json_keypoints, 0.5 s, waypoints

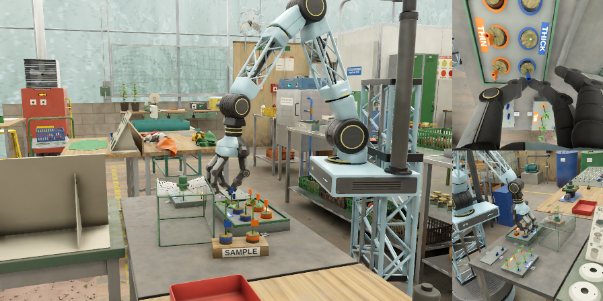R 517 185 106, 5 1 -100, 96 29 5, 0, tips 0 -11 176, 30 61 178, 0 11 177, -30 61 178. Base. Camera 549 1517 451, -1 -99 -16, -100 1 -1
{"arm": {"points": [511.3, 183.9, 225.9, 507.7, 182.6, 105.6, 526.8, 188.4, 106.6], "thumb": [0.0, -10.8, 176.2], "index": [30.3, 60.9, 178.1], "middle": [0.0, 10.9, 177.0], "ring": [-30.3, 60.9, 178.0]}, "base": [0.0, 0.0, 0.000]}

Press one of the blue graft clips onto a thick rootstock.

{"arm": {"points": [511.3, 183.8, 213.5, 507.8, 182.6, 93.2, 526.9, 188.4, 94.2], "thumb": [0.0, -4.6, 173.9], "index": [30.3, 60.8, 178.0], "middle": [0.0, -3.6, 170.3], "ring": [-30.3, 60.8, 178.0]}, "base": [0.2, 0.0, 0.000]}
